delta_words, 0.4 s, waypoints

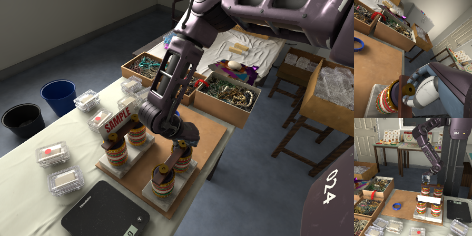R 60 517 373, 1 100 0, 89 -1 45, 24, tips 13 19 105, 21 55 106, 5 57 105, -8 34 55, -18 33 50. Base. Camera 693, 6 73 68, 100 -8 0

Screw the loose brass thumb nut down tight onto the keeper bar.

R left 1 up 1 away 1 cw 25 close 2t500499500i499499500m500493500r500500500l500500500 B500500500
